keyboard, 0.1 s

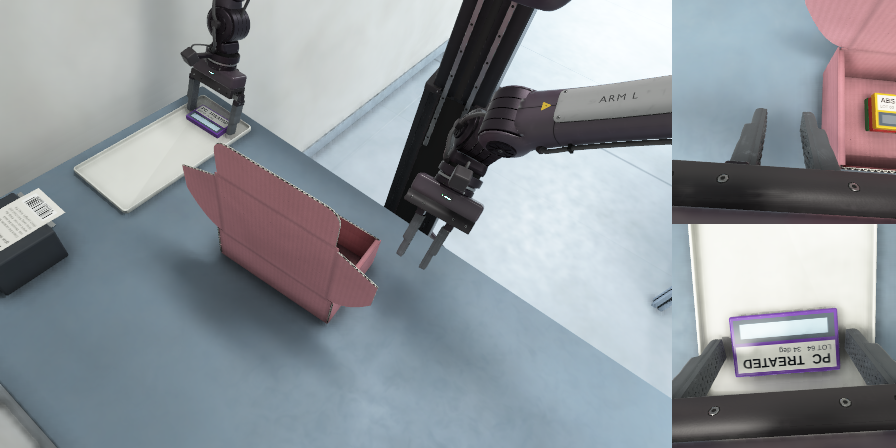R -188 710 812, -19 94 -28, -82 0 57, 109. L 207 595 401, -35 77 -54, -84 0 54, 30. Base. Camera 732, 11 79 60, 99 -13 0

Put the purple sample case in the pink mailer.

R> d1 x40
